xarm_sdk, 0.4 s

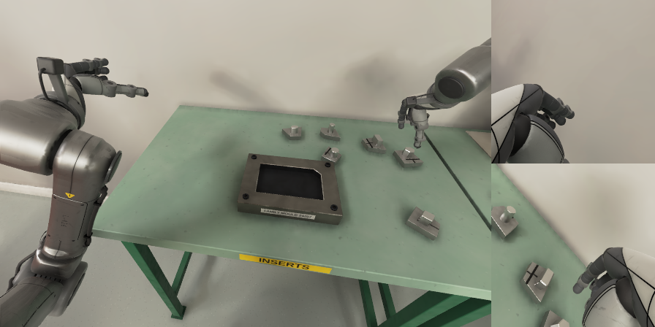R 688 -450 111, -2 -21 -98, 100 -8 -1, 52, tips 11 3 134, 16 95 135, 6 47 81, -11 43 72. L 603 263 301, 83 -50 -24, -54 -83 -16, 104, tips 9 10 133, 25 -112 135, 7 -113 135, -11 -113 131. Base. Camera 139 0 487, 74 1 -67, 2 -100 0
right.set_servo_cartesian([688.4, -450.2, 111.3, -179.7, 12.2, 85.4])
right.set_gripper_position(428)
right.move_thumb(10.8, 2.9, 133.6)
right.move_index(16.4, 95.4, 135.2)
right.move_middle(6.5, 47.3, 80.7)
right.move_ring(-10.7, 43.1, 71.8)
left.set_servo_cartesian([602.6, 262.6, 301.1, -145.2, -73.3, -66.8])
left.set_gripper_position(850)
left.move_thumb(8.8, 9.9, 133.1)
left.move_index(24.9, -112.5, 134.8)
left.move_middle(6.5, -112.5, 135.3)
left.move_ring(-11.3, -113.2, 131.3)
base.move(0.0, 0.0, 0.0)

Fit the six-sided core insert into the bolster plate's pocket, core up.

right.set_servo_cartesian([705.2, -473.6, 85.6, -180.2, 20.1, 91.4])
right.set_gripper_position(254)
right.move_thumb(13.8, 19.2, 133.6)
right.move_index(16.4, 83.7, 135.4)
right.move_ring(-10.3, 43.1, 72.3)
left.set_servo_cartesian([602.0, 262.6, 301.5, -144.9, -73.4, -67.1])
base.move(-0.1, -0.1, 0.0)
